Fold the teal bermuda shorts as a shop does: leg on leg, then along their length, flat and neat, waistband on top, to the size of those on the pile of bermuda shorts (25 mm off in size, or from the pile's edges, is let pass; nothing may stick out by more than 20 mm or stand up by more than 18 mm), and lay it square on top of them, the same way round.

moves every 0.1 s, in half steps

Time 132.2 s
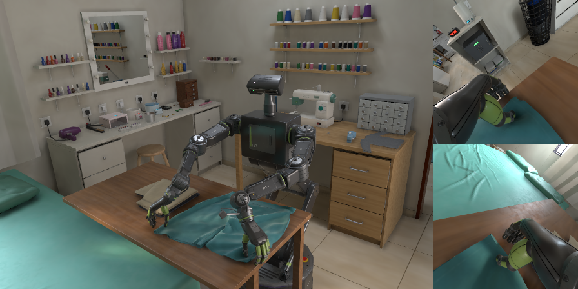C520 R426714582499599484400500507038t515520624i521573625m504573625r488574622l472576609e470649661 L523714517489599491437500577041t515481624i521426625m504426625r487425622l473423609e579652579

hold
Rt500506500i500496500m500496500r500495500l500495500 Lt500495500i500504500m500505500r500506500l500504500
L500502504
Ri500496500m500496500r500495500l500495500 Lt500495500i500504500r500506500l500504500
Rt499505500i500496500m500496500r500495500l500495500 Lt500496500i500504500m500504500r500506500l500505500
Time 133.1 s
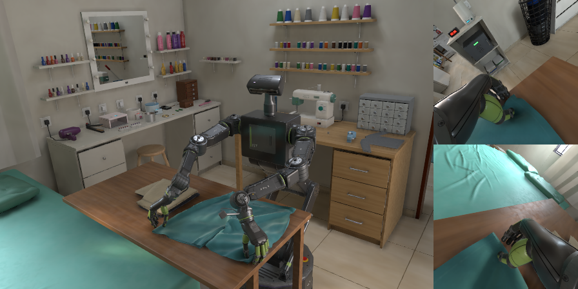C520 R426714582499599484400500507022t515528624i521565625m504565625r488563622l472565609e470649661 L523714518489599492437500577025t515474625i521434625m504434625r487438622l472433609e578652579

Rt500504500i500496500m500496500r500495500l500495500 Lt500495500i500504501m500504501r500506500l500505500
R502500502t500503500i500495500m500496500r500495500l500495500 Lt500494499i500504500m500504500r500506500l500505500
Rt500504500i500495500m500496500r500495500l500495500 Lt500494500i500505500m500504500r500506500l500506500
Rt500505500i500495500m500496501r500495500l500495500 Lt500495500i500507500m500505500r500506499l500506500
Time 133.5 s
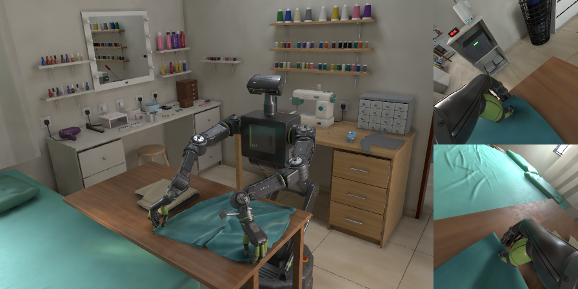C520 R426714582499599484400500507013t515531624i521559625m504560625r488557622l472559609e470649661 L523714517489599492437500577015t515469624i521439625m504439625r487445622l472439609e578652579

Rt500505500i500495500m500496501r500495500l501495500 Lt500496500r500506499l500506500
Rt500506500i500495500m500496500r500495500l501495500 Lt500494500i500506500m500504501r500506500l500506500
Rt500506500i500495500m500495500r500495500l500495500 Lt499494499i500507499m500505500l500506500
Rt500507500i500494500m500495500r500495500l500495500 Lt499493499i500507499m500505500l500506500
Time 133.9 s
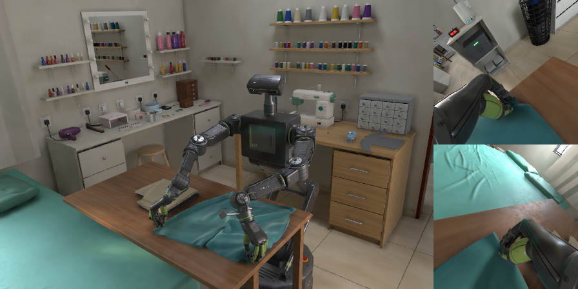C520 R426714582499599484400500507004t515535625i521554626m504555625r488551622l472553609e470649661 L523714517489599492437500577005t515465625i521446626m504443626r487452622l472447610e578652579

Rt500508499i500494499m500495500l500496500 Lt500493500i500506499m500506500
Rt500509499i500494499m500494500 Li500506499m500506500
Rt500509499m500494500 Lt500498499m500506499
Rt500509499m500494499 L498504504500500500500m500507499
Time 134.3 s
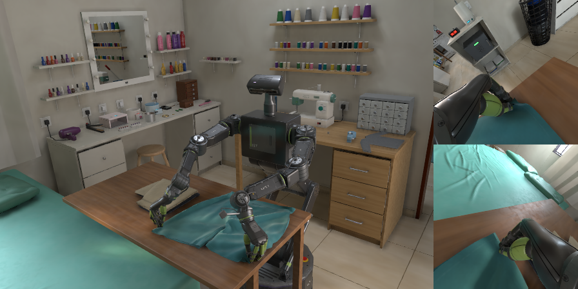C520 R426713582499599484400500507000t515538626i521549625m504552626r488547622l472549609e470649661 L523713517489599491437500577001t515464626i522449626m504447627r487453622l472451610e578652579

Rt501510497i499496499m500497499 Lt501483494i499508497m500504497
Rt502522492i498490496m500495497 Lt503471490i498512495m500506496
Rt503533486i498484493m501491496 Lt504463485i498516493m501507495
Rt504534485i498482492m501491496 Lt504465485
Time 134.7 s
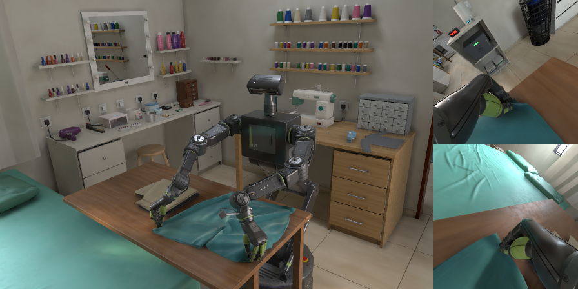C520 R426714582499599484400500507000t514543625i520550626m504546625r488547622l472549609e470649661 L523714517489599491437500577000t514463625i520449626m504448626r487453622l472451610e578652580

Li499518492
hold
hold
hold
R502502502
hold
hold
L502504502
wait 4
R502496502
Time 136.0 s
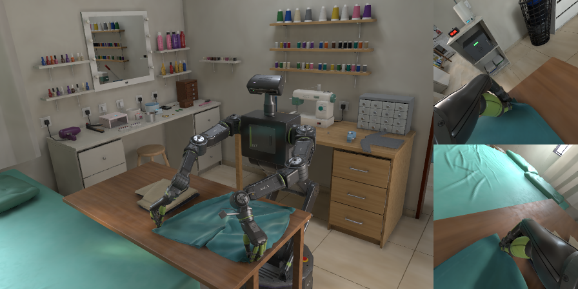C520 R426714582499599484400500507000t514546625i522550626m504545625r488547622l472549609e470649661 L523714517489599491437500577000t514462625i520449626m505448626r487453622l472451610e578652580

R502488502
R502480502m501493496
R502474502t503522491i497485494m501495497
R502476502t504524490i497484493
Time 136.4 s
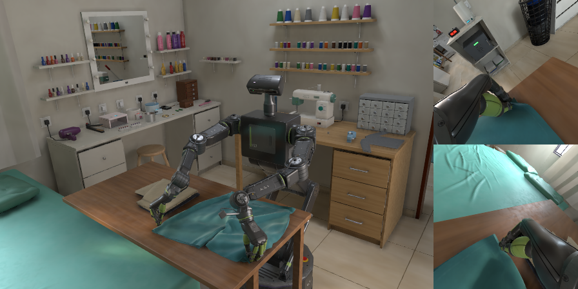C520 R427711582499599484400500507000t514546624i523550626m503545625r488547622l472549609e469647662 L523714517489599491437500577000t514462625i520449626m505448626r487453622l472451610e578652580

R502480502t504526488i496483493m502494497
R502488502t504529486i495484492m501493496
R500494502t501497500i498501500m500504500r500504500l500504500
hold
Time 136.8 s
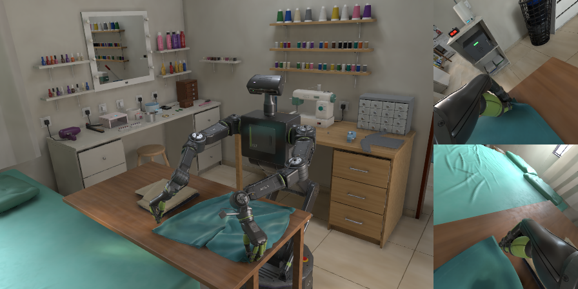C520 R426708582499599484400500507000t513547624i522550626m502547625r488548622l472549609e468646662 L523714517489599491437500577000t514462625i520449626m505448626r487453622l472451610e578652580

Rr500503500
Rt501501499i499497499
hold
Rt501500499i500497499
hold
Rt500500499
Rt500501499m499502501
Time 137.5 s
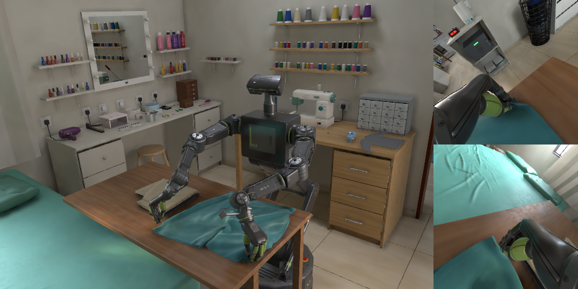C520 R426708582499599484400500507000t514544623i522552626m504549624r488551622l472553609e469646662 L523714517489599491437500577000t514462625i520449626m505448626r487453622l472451610e578652579

R502498502
R504498502t500497500i500502500m499506501r499504500l499504501
R506498501t500484502i502514502m499517503r499513501l499513501
R506498501t500473501i501525501m499525502r500523501l499521501
R510498499t500474500i500524500m500523500r501517500l501521500
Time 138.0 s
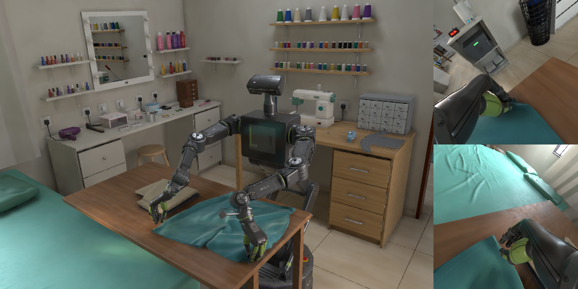C520 R427708582499599484400500507018t514531625i523564627m502564627r487563623l471565611e469646662 L523714517489599491437500577000t514462625i520449626m505448626r487453622l472451610e578652579

R512498499m501515499r501510499
R512496499t501493500i499506499m501506499r500508499l501508499
R510498501
R508498501t501500500
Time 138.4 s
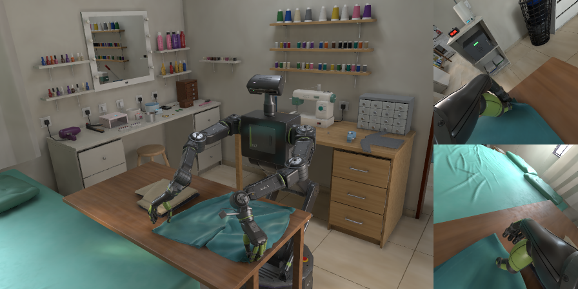C520 R429708581499599484400500507049t514514624i522579626m503578626r488577622l472580610e469645662 L523714517489599491437500577000t514462625i520449626m505448626r487453622l472451610e578652579

Rm501500500
Rt501501500i499499499
hold
hold
R500502504
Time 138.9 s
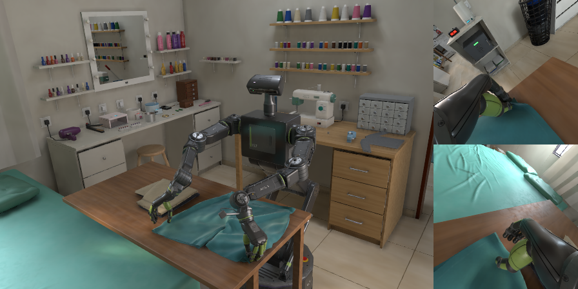C520 R430708581499599484400500507047t515515624i521578625m504578626r487578622l472580610e469645662 L523714517489599491437500577000t514462625i520449626m505448626r487453622l472451610e578652579

R499508506502500502500
R499514508506500503500
R499516506506500503500
R500516504
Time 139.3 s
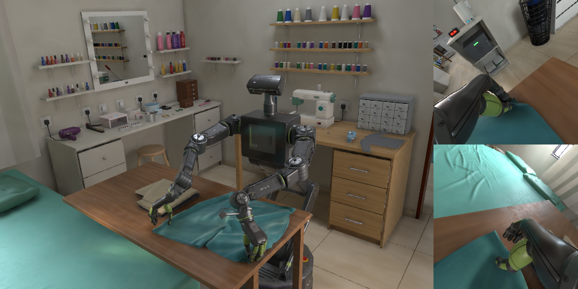C520 R429711582498599487400499507047t515515624i521578625m504578626r487578622l472580610e470647661 L523714517489599491437500577000t514462625i520449626m505448626r487453622l472451610e578652579

R500516504
R502516502
R502512502
hold
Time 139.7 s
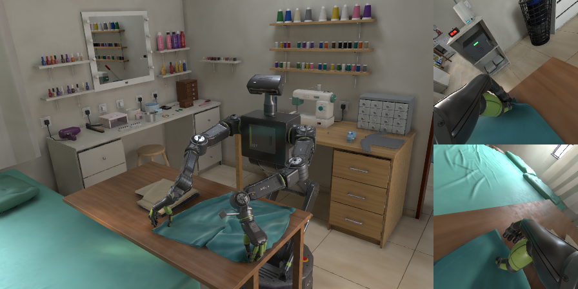C520 R429714582497599487400498507047t515515624i521578625m504578626r487578622l472580610e471649661 L523714517489599491437500577000t515462625i520449626m505448626r487453622l472451610e578652580

hold
Rt500505500i500496500m500494499r500495500l500497500
hold
Ri500496500m500495500r500495500l500497500
R500506502i500496500m500496500r500495500l500497500
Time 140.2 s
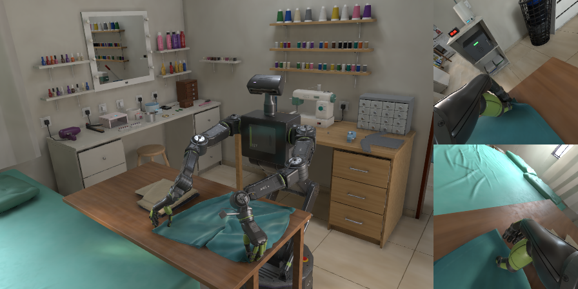C520 R430714582498599487400499506041t515517624i521574625m504573625r487574622l472577610e471649661 L523714517489599491437500577000t515462625i520449626m505448626r487453622l472451610e578652580

Rt500504500i500496500m500496500r500495500l501497500
Rt500499500i500496500m500495500r500495500l501496500
Ri500496500m500496500r500495500l500496500
Rt500499500i500496500m500496500r500495500
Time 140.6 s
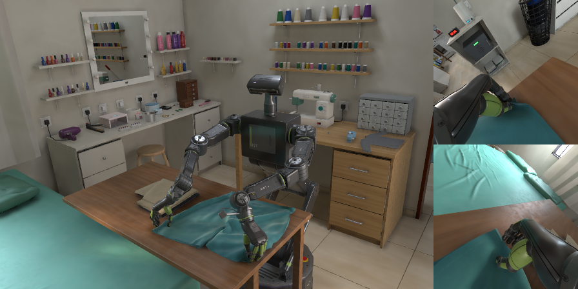C520 R429714582498599487400499506037t515517624i521570625m504568625r487568622l473574610e471649661 L523714517489599491437500577000t514462625i520449626m505448626r487453622l472451610e578652580

Ri500496500m500496500r500495500l500496500
Ri500496500m500496500r500495500l500495500
Ri500496500m500496500r500495500l500495500
Ri500496500m500496500r500495500l500494500
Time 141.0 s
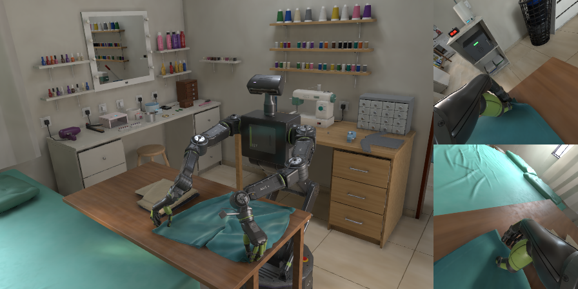C520 R429714582498599487400499507032t515516624i521564625m504563625r487561622l472568610e471649661 L523714517489599491437500577000t514462625i520449626m505448626r487453622l472451610e578652580

Ri500496500m500496500r500495500l500494500
Ri500496500m500496500r500495500l500494500
Ri500496500m500496500r500495500l500494500
Ri500496500m500496500r500494500l500493500
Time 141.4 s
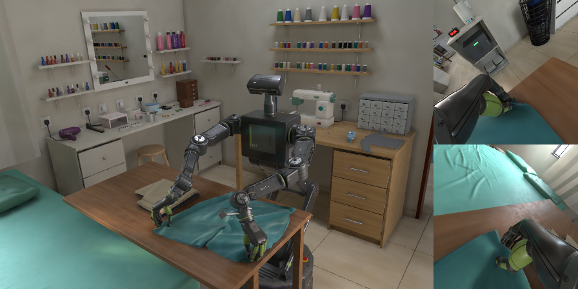C520 R429714582498599487400499507027t515516624i521560625m504558625r487555622l472560610e471649661 L523714517489599491437500577000t514462625i520449626m505448626r487453622l472451610e578652580

Ri500495500m500496500r500494500l501493499
Ri500495500m500496500r500494500l501493499
Ri500495500m500496500r500495500l500494500
Ri500495500m500496500l500495500
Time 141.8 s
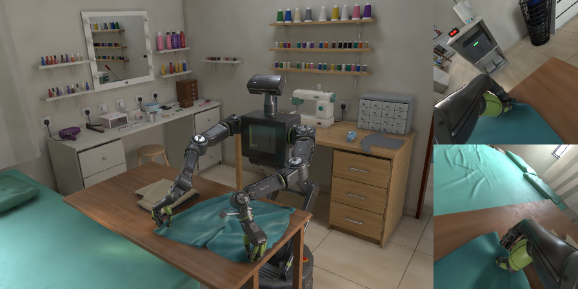C520 R429714582498599487400499507022t515516624i521554626m504554625r487548622l472552609e471649661 L523714517489599491437500577000t514462625i520449626m505448626r487453622l472451610e578652580

Ri500494499m500496500
Ri500494499m500496500
Rm500496500
Rt500512499m500499500
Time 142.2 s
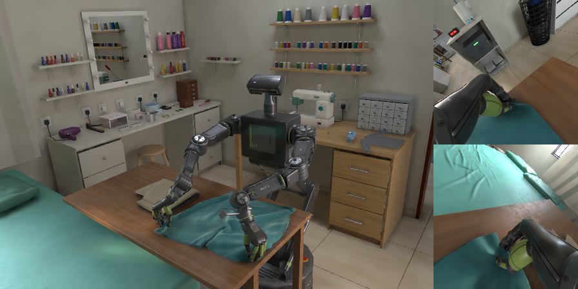C520 R429714582498599487400498507017t515516624i521549625m504549625r487547622l472549609e471649661 L523714517489599491437500577000t514462625i520449626m505448626r487453622l472451610e578652580

Rt501523496i499493497m500497498
Rt502534492i498487494m500495497
Rt502532491i498486494m501493497
Rt502526491i498488494m501492497
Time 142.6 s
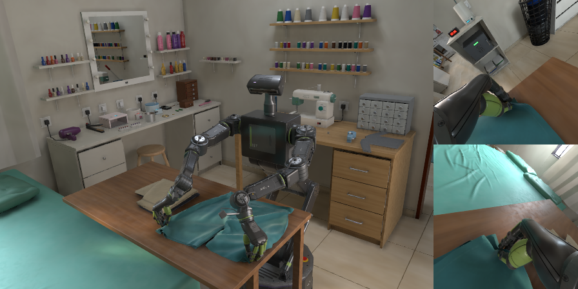C520 R429714582498599487400499506001t516530623i523544624m504547624r487546622l472549609e471649661 L523714517489599491437500577000t514462625i520449626m505448626r487453622l472451610e578652580

Rt502527490
Rt502528490
hold
hold
Rm500492496
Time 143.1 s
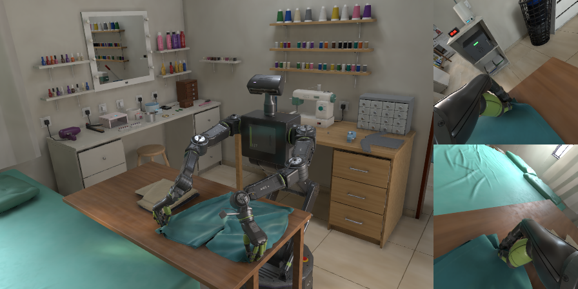C520 R429714582497599487400498506000t516531624i520546624m505547625r487547622l472549609e471649660 L523714517489599491437500577000t515462625i520449626m505448626r487453622l472451610e578652580

R500508502
hold
hold
Rt502528490
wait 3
R500506504 L502502502
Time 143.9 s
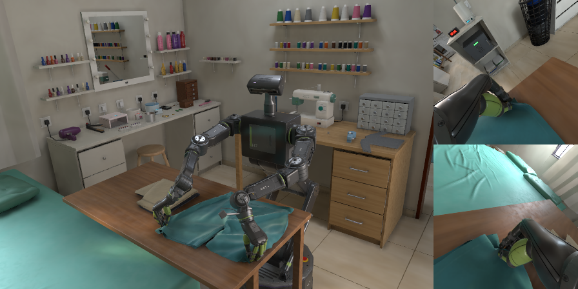C520 R429714582498599487400498506000t516531624i520546624m503546625r487547622l472549609e471649660 L523714517489599491437500577000t515462625i520449626m505448626r487453622l472451610e578652580

R499502506 L504498500
R499498506 L506492497
R497494506 L509486493
R497492506 L511482491498500502500t504470487i499517493m500508496
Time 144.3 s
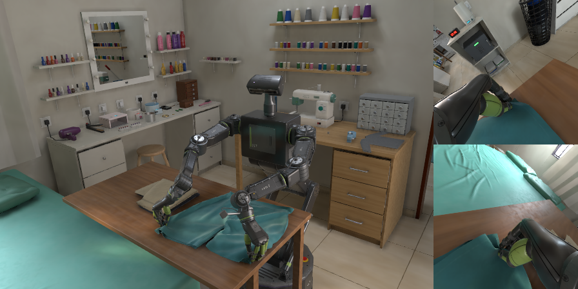C520 R429713582498599488400498506000t516532624i520547624m503546625r487547622l472549609e470648661 L524712516489599491437500577000t515462625i520448626m505448625r487453622l472451610e579651579

R495492508 L511482487496500504500t502478492i500512495m499505497
R495494510t501520493i499489495m502495497 L514484483495500506500t501482494i499510496m499504498
R493496509t501512497i500493497m502497499 L516488481493500507500t501481494m500505498
R493496509 L518490480493498509500e517492492
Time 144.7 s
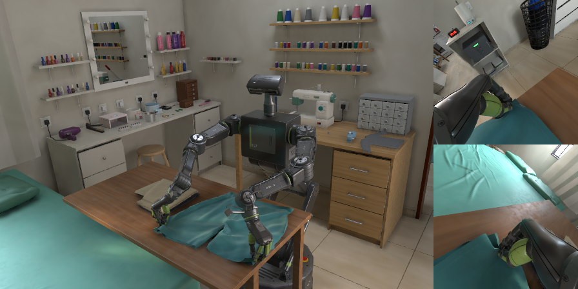C520 R428713583497599488400498507001t516531624i521547624m504547625r487547622l472549609e469648662 L527710512485598487437500577000t514463626i521450625m504448626r487453622l472451610e583650578

R493496509 L516492478493500509500
R491498511t500513496 L517490474493500509500
R491498511 L517492476493500507500t502480493
R491498511 L517492474491500507500
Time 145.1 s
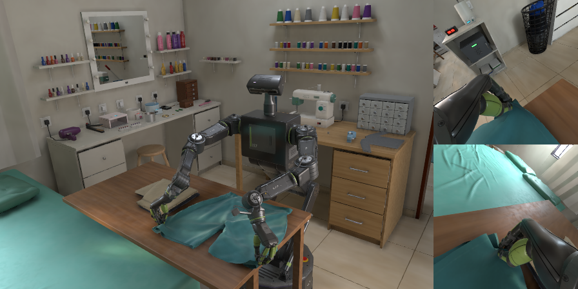C520 R426713585497599488400498507001t516531624i522546624m504547626r487547622l472549609e467647663 L530708506479596483436500577000t514463626i521450625m505448626r487453622l472451610e588649576

R491498511 L515494475491500507500
R491498511 L512496477493500507500
R493498509 L510496481495500506500
R495498508 L507496487498500504500
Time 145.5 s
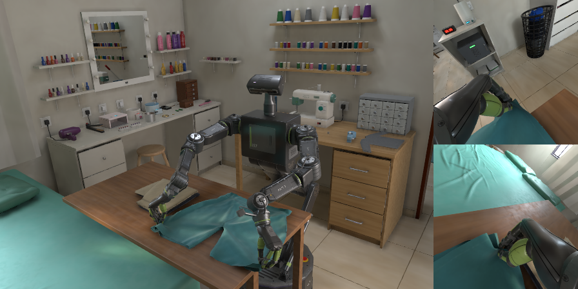C520 R424713586497599487400498507001t516531624i522546624m504547626r487547622l472549609e466647665 L532708500474594479437500577000t514463626i521450625m505448626r487453622l472451610e590650576

R495498508 L507498493498498502500
L504498498
hold
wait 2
R500496504
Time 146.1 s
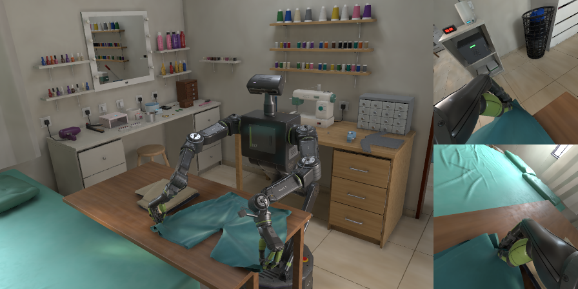C520 R424713586497599487400498507001t516531624i522546624m504547626r487547622l472549609e466647665 L533708500474594478436500577000t514463626i521450625m505448626r487453622l472451610e591650576

R500494504t500509497i499499499m500501499r500505500l499504501
R497492506t499497499i500515502m499516501r499518501l497516502
R497492506t499486500i501531503m500527501r499527501l499528501
R497494506t499482501i500526501m500529501r499527500l501528499
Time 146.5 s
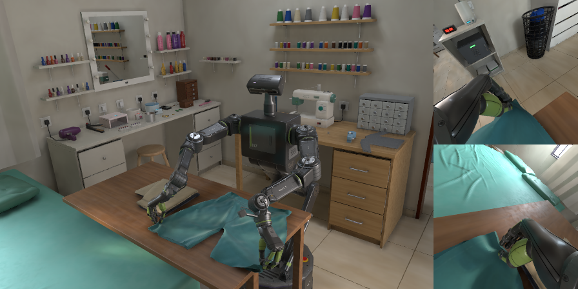C520 R423712587497599488400498507017t515528624i522560626m504561626r486562623l470564611e465646666 L533708500474594478436500577000t514463626i521450625m505448626r487453622l472451610e591650576

R500494504500500500500i499519499m500517499r501516499
Rm500508498r501508499
Rt500498500r501503499
Ri500502500m500502500
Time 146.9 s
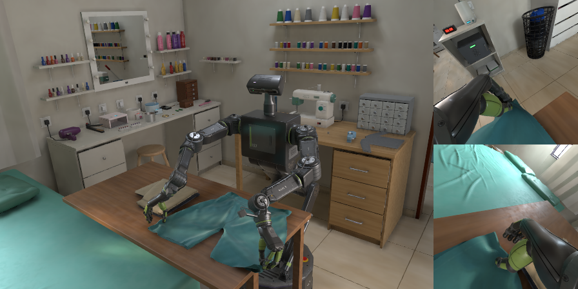C520 R423711587497599488400498507049t515514625i521579625m504579625r487579622l472582609e465646666 L533708500474594478436500577000t514463626i521450625m505448626r487453622l472451610e591650576

Rl501500500
R502498504
R502494504
R500486504500498500500
R502478504500496500500
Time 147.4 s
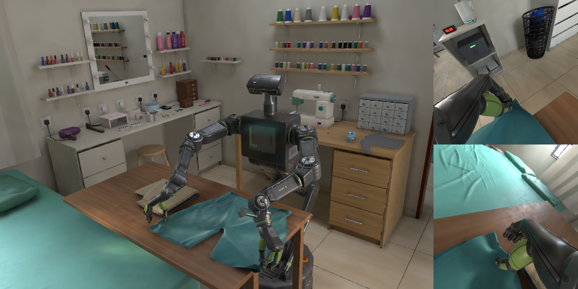C520 R423710587497599488400498506050t515514625i521579626m504580626r487580621l473582609e464645666 L533708500474594478436500577000t514463626i521450625m505448626r487453622l472451610e591650576

R502472504500496498500
R504464504500494498500
R506458505500492498500
R507460507500490498500
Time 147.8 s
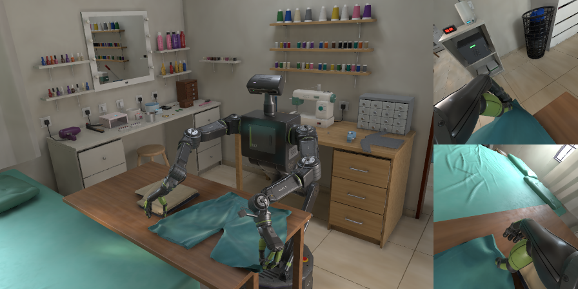C520 R423705587499599488400499502050t515514625i521579626m504580626r487580621l473582609e462641668 L533708500474594478436500577000t514463626i521450625m505448626r487453622l472451610e591650576

R509464507500486500500
R517470508502476500500
R525472509502468500500
R537476512502464502500
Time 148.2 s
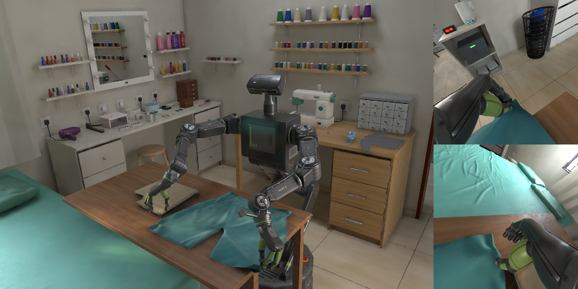C520 R426698588501599489401499488050t515514625i521579626m504580626r487580621l473582609e457636674 L533708500474594478436500577000t514463626i521450625m505448626r487453622l472451610e591650576

R547476515504462502500
R559478518504462502500
R566478519504462502500
R574480520504462500500
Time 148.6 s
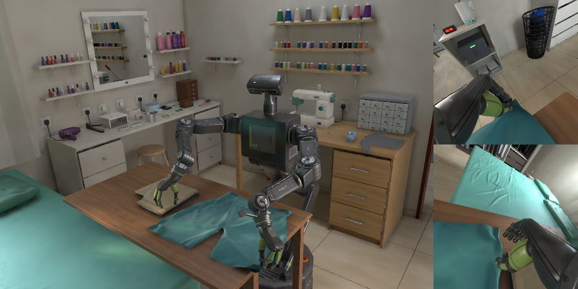C520 R439693592501600492409498458050t515514625i521579626m504580626r487580621l473582609e452631683 L533708500474594478436500577000t514463626i521450625m505448626r487453622l472451610e591650576

R581480518504464500500
R587482519504464502500
R590484521504462502500
R592486521504462500500
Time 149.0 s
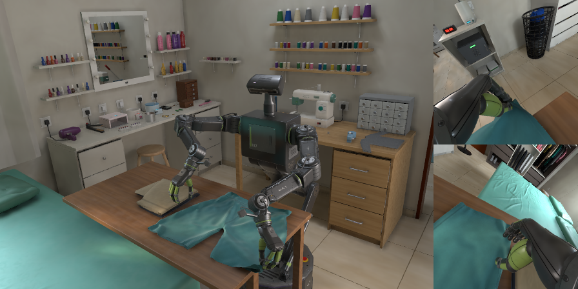C520 R457689596501600495424498435050t515514625i521579626m504580626r487580621l473582609e451627687 L533708500474594478436500577000t514463626i521450625m505448626r487453622l472451610e590650576

R593486519504462500500
R591490517504464502500
R591492515504464502500
R589494513504462500500
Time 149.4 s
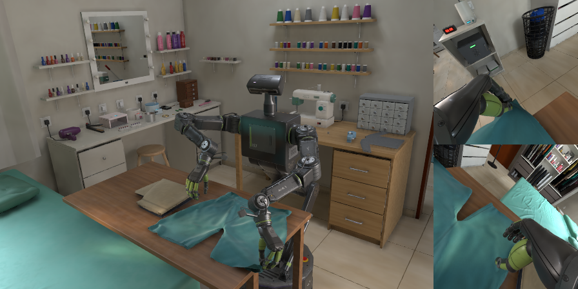C520 R474687600500600498442498419050t515514625i521579626m504580626r487580621l473582609e451625687 L533708500474594478436500577000t514463626i521450625m505448626r487453622l472451610e590650576

R585494511504462500500
R582496508502462500500
R584500504500464500500
R588502503500464500500
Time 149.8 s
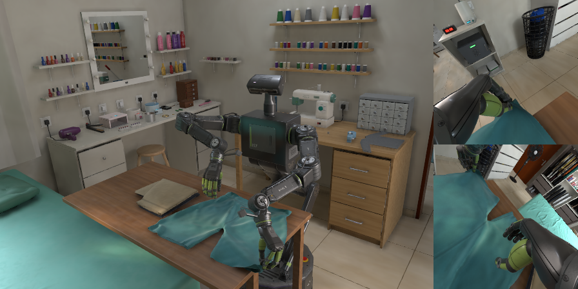C520 R495687602500600500470500405050t515514625i521579626m504580626r487580621l473582609e453624684 L533708500474594478436500577000t514463626i521450625m505448626r487453622l472451610e590650576

R590502501500464500500e519496468
R593502499500464500500
R595502497500464500500
R597504496500462498500
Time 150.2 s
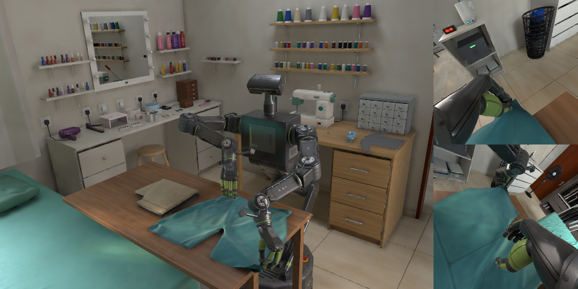C520 R515688601500600500496500400050t515514625i521579626m504580626r487580621l473582609e458623676 L533708500474594478436500577000t514463626i521450625m505448626r487453622l472451610e590650576

R595504493500462498500
R593504493500464500500 L500496502
R591504493500464500500
R587506493500464500500
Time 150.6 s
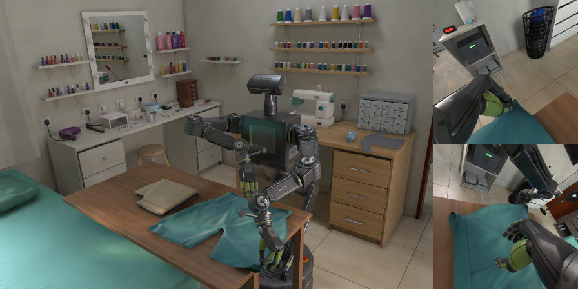C520 R535689600500600500524500403050t515514625i521579626m504580626r487580621l473582609e467625666 L533708499474594478436500577000t514463626i521450625m505448626r487453622l472451610e590650576

R581508492498464498500
R575508491498464498500
R569508491500466500500
R561512492500472500500e537528468
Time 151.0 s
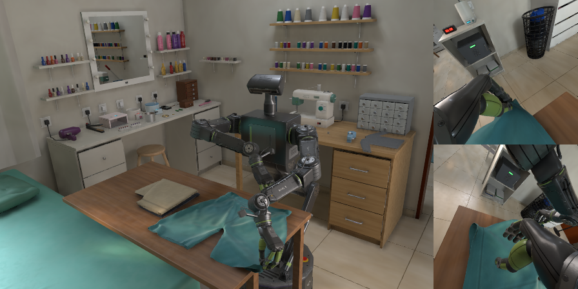C520 R552691598500600500549500413050t515514625i521579626m504580626r487580621l473582609e475628658 L533708499474594478436500577000t514463626i521450625m505448626r487453622l472451610e590650576

R555514491498478500500e529546473
R549522493498484498500e529556475
R545528492500488498500e530558477
R541532494500490500500e530562481 Le498504502
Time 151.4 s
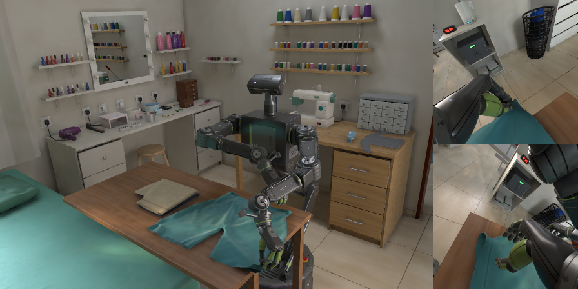C520 R562695596500600500559500420050t515514625i521579626m504580626r487580621l473582609e482638653 L533708499474594478436500577000t514463626i521450625m505448626r487453622l472451610e590650576

R537532494500492500500e530562485
R529530495498492500500e525560490
R519524496498494500500e519552496
R512516499500496500500e517532496
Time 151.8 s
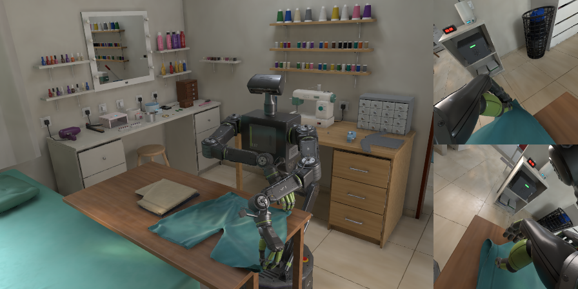C520 R569702594500600500564500424050t515514625i521579626m504580626r487580621l473582609e487650651 L533708499474594478436500577000t514463626i521450625m505448626r487453622l472451610e590650576

R508510501500496500500
hold
hold
R500498502
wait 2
